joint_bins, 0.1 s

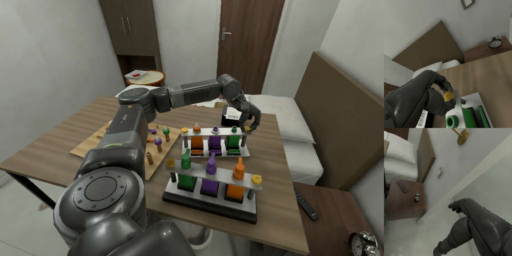R joints 15 119 15 121 108 -67 38, 364 -336 1191, 0 0 -100, 100 0 0, 96, tips 15 -12 123, 21 106 124, 4 106 125, -13 107 122, -28 104 102. L joints 82 66 -77 88 87 -56 -3, 549 368 968, 0 1 -100, -92 40 0, 19, tips 18 -30 124, 23 -62 125, 6 -65 126, -10 -40 59, -21 -40 54. Torso joints 294. Base. Head 54 37. Camera 61 69 1397, 45 65 -62, 81 -59 -3

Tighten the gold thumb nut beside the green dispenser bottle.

128 128 128 128 128 128 128 255 128 128 128 128 128 128 128 128 128 128 128 128 128 128 128 125 121 135 109 151 112 79 12 128 128 128 128 128 128 128 128 128 128 128 128 128 128 128 128 128 128 128 128 128
